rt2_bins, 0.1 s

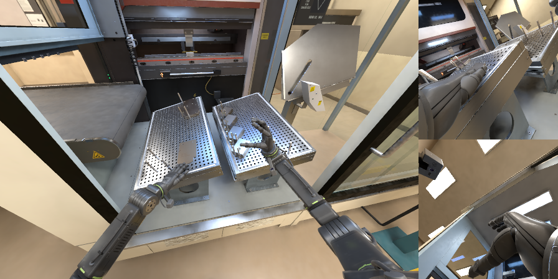R 503 -228 1064, 22 94 26, -8 -25 96, 81, tips 13 -10 103, 18 88 105, 3 90 105, -11 91 103, -24 88 86. L 537 31 798, 26 -46 -85, -83 34 -43, 25, tips 47 -87 62, 22 -121 81, 3 -129 86, -15 -122 81, -33 -101 74. Camera 137 -17 1355, 77 -15 -62, -19 -98 0

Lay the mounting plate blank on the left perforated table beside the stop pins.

0 128 128 128 128 128 128 1 128 128 128 128 128 128 128 128 128 128 128 128 128 128 128 130 119 136 132 130 134 183 128 128 128 128 128 128 128 128 128 128 128 129 128 128 128
